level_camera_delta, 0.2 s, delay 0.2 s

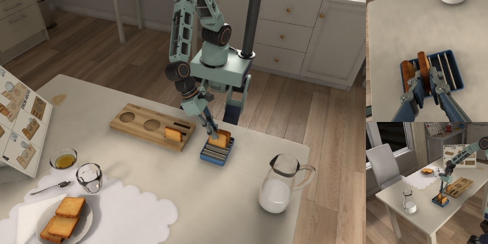R 115 792 783, 49 84 -23, -42 0 -91, 12. Base. Camera 1646, 0 68 73, 100 1 0

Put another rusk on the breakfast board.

R439481534500500500497 B500500500
